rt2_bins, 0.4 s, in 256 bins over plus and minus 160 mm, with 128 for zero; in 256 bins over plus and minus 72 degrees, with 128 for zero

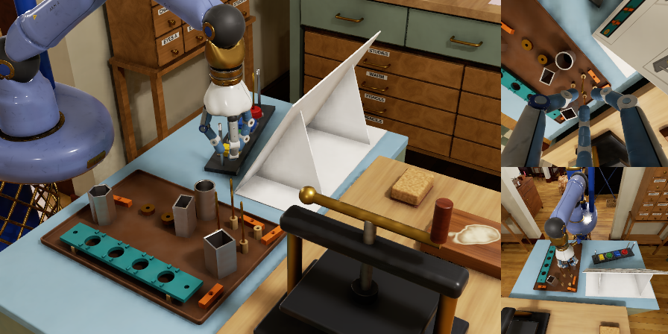R 626 40 990, -1 0 -100, 96 29 -1, 23, tips 0 -19 147, 17 10 147, -17 10 147. Base. Camera 1264 -802 1660, -48 68 -56, 83 56 -3

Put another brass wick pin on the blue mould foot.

0 134 117 105 128 128 128 214 128 128 128 128 128 128 128 128 128 128 128 128
